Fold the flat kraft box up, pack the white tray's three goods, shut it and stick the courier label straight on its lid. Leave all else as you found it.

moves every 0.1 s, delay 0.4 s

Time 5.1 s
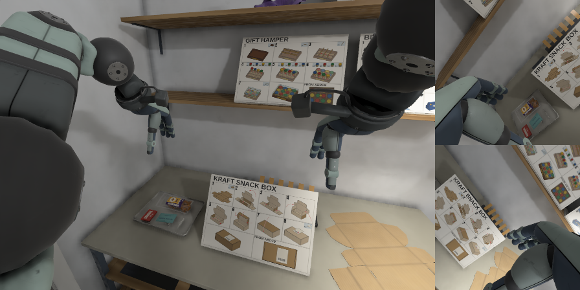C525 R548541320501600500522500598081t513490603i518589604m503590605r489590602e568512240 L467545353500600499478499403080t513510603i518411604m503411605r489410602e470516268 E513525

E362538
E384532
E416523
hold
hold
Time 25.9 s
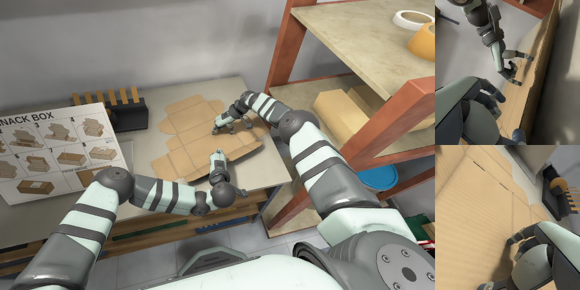C555 R510662380500600501400500496046t514499604i512579605m505537561r491534554e552584320 L501654335474588541492540409029t512489591i513433591m505463562r491466556e443601291 E487555

L489504520488500492500
L486507520487500491500
L487509519486500491500
L488511517486500491500t501500500
L489513516485500490500t501501500
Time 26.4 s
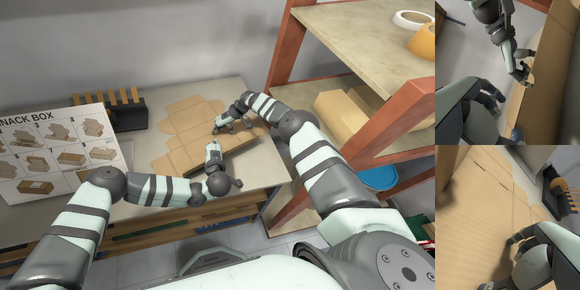C555 R510662380500600501400500496046t514499604i512580605m505537561r491534555e552584320 L497649343473587542492541409027t512488590i513433591m505463562r491466556e439600291 E487555

L489514516485500490500e528526475
L489515515485500490500e529515486
L493511510490500493500e519506494
Lt499501500
L499500501500500499500
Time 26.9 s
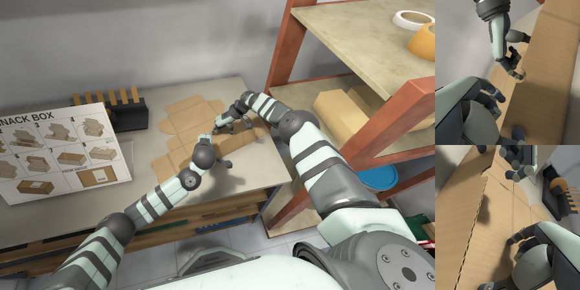C555 R510662380500600501400500496046t513499604i512580605m505537561r491534555e552585320 L492654351487597519496519402027t513488590i513433591m505463562r491466556e440626272 E487555

L499499500
L503495493498500499500
L509491485496500497500
L514489479497500497500
L515489477
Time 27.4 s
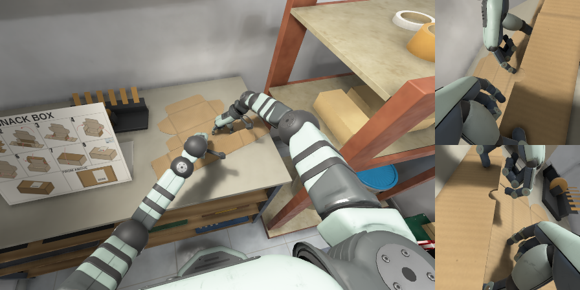C555 R510662380500600501400500496046t514499604i512580605m505537561r491534555e552585320 L489659354497600504497504400028t513489590i513433591m505463562r491466556e448630268 E487555

L513482479
L512475482
L508480488
L503492495
hold
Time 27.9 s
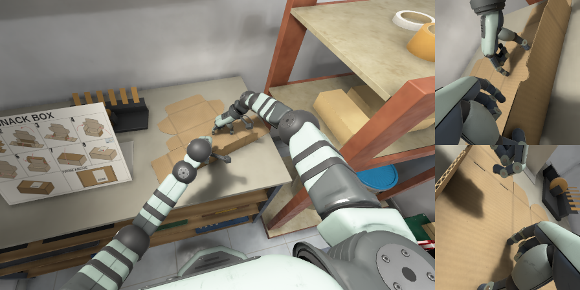C555 R510662380500600501400500496046t514499604i512579605m505537561r491534555e552585320 L494655346500600500498500400029t513489590i513433591m505463562r491466556e448632265 E487555

hold
hold
L492499493501501502500
L483498486502502504500
L478498483502503504500
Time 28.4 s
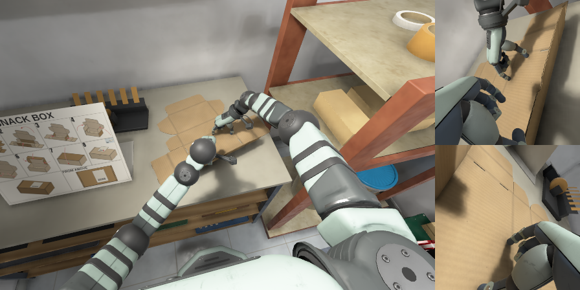C555 R510662380500600501400500496046t514499604i512579605m505537561r491534555e552585320 L497648341500600500498500400029t513489590i513433591m505463562r491466556e448632266 E487555

L478498483502503504500
L480497483502503504500
L480498484502503504500
L481503485502502504500
L483510487502502503500
